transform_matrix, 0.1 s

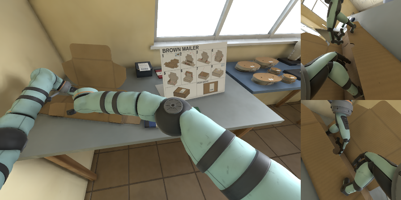R 596 224 42, 16 3 -99, 97 18 17, 27, tips 13 12 90, 13 67 91, 6 37 62. L 649 329 12, 9 -1 -100, -10 99 -2, 56, tips 10 9 102, 13 -82 105, 5 -37 62. Base. Head -3 30. Camera 213 -5 455, 71 -4 -70, -5 -100 1
right matrix: -0.178 0.970 0.163 0.596 0.984 0.175 0.033 0.224 0.003 0.166 -0.986 0.042; gripper: 0.027; thumb: 0.013 0.012 0.090; index: 0.013 0.067 0.091; middle: 0.006 0.037 0.062
left matrix: -0.990 -0.105 0.090 0.649 -0.107 0.994 -0.013 0.329 -0.088 -0.023 -0.996 0.012; gripper: 0.056; thumb: 0.010 0.009 0.102; index: 0.013 -0.082 0.105; middle: 0.005 -0.037 0.062
base: 0.000 0.000 0.000
head: -0.052 0.520

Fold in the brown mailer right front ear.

right matrix: -0.178 0.969 0.171 0.591 0.984 0.176 0.031 0.223 0.000 0.174 -0.985 0.042; gripper: 0.026; thumb: 0.007 0.014 0.091; middle: 0.006 0.037 0.063
left matrix: -0.991 -0.113 0.075 0.650 -0.114 0.994 -0.006 0.331 -0.073 -0.014 -0.997 -0.008; gripper: 0.041; thumb: 0.017 0.006 0.103; index: 0.014 -0.076 0.107; middle: 0.005 -0.036 0.063
head: -0.055 0.520
